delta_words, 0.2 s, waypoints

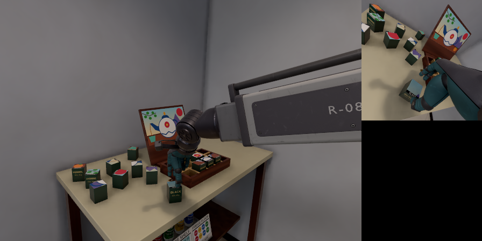R -7 325 590, 1 100 -1, -26 1 96, 58, tips 15 11 122, 24 87 123, 6 83 123, -8 31 78, -18 32 70. Base. Camera 390, 1 22 98, 100 -4 0

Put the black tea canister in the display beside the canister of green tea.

R down 14 tipaway 0 close 5t500501500i500498500m500495500r500500499l500500500 B500500500
